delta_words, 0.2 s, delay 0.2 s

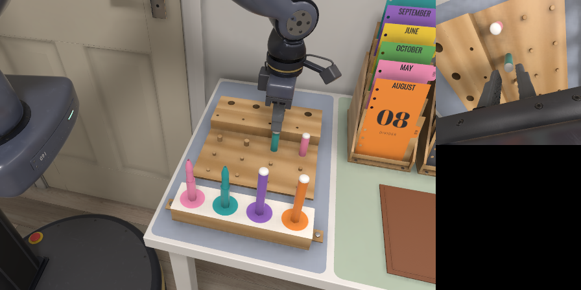R 116 455 555, 0 100 0, -26 0 -96, 25. Base. Camera 537, -1 69 73, 100 2 0

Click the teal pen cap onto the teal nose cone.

R down 18 B500500500
